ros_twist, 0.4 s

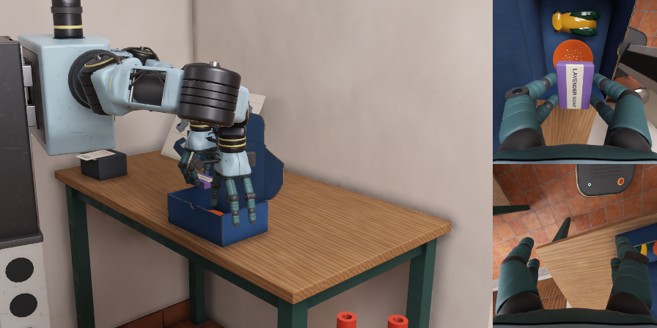R 324 -251 151, 0 0 -100, 7 100 0, 112, tips 19 -66 131, 19 66 131, -19 66 131, -19 -66 131. L 386 59 126, -1 1 -100, -95 -30 0, 44, tips 19 30 131, 19 -31 131, -19 -31 131, -19 30 131. Base. Camera -226 -1366 611, 45 85 -28, 89 -46 0

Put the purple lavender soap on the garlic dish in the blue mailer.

right_twist: {linear: {x: -0.001, y: 0.000, z: 0.000}, angular: {x: 0.01, y: 0.00, z: 0.00}}
right_gripper: {position: 0.112}
right_thumb: {thumb_x: 0.000, thumb_y: 0.000, thumb_z: 0.000}
right_index: {index_x: 0.000, index_y: 0.000, index_z: 0.000}
right_middle: {middle_x: 0.000, middle_y: 0.000, middle_z: 0.000}
right_ring: {ring_x: 0.000, ring_y: 0.000, ring_z: 0.000}
left_twist: {linear: {x: 0.003, y: -0.007, z: 0.001}, angular: {x: 0.00, y: 0.00, z: -0.02}}
left_gripper: {position: 0.029}
left_thumb: {thumb_x: 0.000, thumb_y: 0.000, thumb_z: 0.000}
left_index: {index_x: 0.000, index_y: 0.000, index_z: 0.000}
left_middle: {middle_x: 0.000, middle_y: 0.000, middle_z: 0.000}
left_ring: {ring_x: 0.000, ring_y: 0.000, ring_z: 0.000}
cmd_vel: {linear: {x: 0.000, y: 0.000}, angular: {z: 0.000}}
